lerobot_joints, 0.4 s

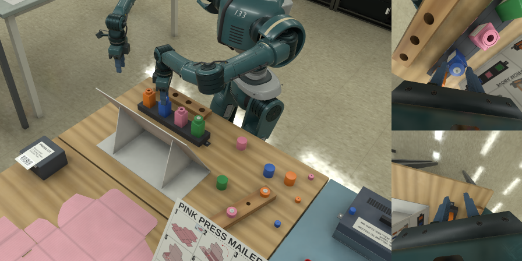R joints 91 50 -104 97 -90 77 86, 478 -253 997, 0 2 -100, -64 -77 -1, 33. L joints 87 10 -105 98 -96 76 53, 382 -24 964, 1 1 -100, 60 80 1, 45. Torso joints 496. Base. Camera 934 1147 2050, -37 -61 -70, -88 48 4
{"right_j1.pos": 91.1, "right_j2.pos": 50.3, "right_j3.pos": -103.5, "right_j4.pos": 96.9, "right_j5.pos": -90.0, "right_j6.pos": 76.8, "right_j7.pos": 86.1, "right_grip.pos": 30, "left_j1.pos": 87.0, "left_j2.pos": 9.9, "left_j3.pos": -104.7, "left_j4.pos": 98.3, "left_j5.pos": -95.8, "left_j6.pos": 76.0, "left_j7.pos": 52.9, "left_grip.pos": 41, "t1.pos": 495.8, "forward.pos": 0.0, "left.pos": 0.0, "turn_left.pos": 0.0}

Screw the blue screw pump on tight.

{"right_j1.pos": 91.1, "right_j2.pos": 50.3, "right_j3.pos": -103.5, "right_j4.pos": 96.9, "right_j5.pos": -90.0, "right_j6.pos": 76.8, "right_j7.pos": 86.1, "right_grip.pos": 30, "left_j1.pos": 87.0, "left_j2.pos": 9.9, "left_j3.pos": -104.7, "left_j4.pos": 98.3, "left_j5.pos": -95.8, "left_j6.pos": 76.0, "left_j7.pos": 53.0, "left_grip.pos": 0, "t1.pos": 495.8, "forward.pos": -0.1, "left.pos": 0.0, "turn_left.pos": 0.0}
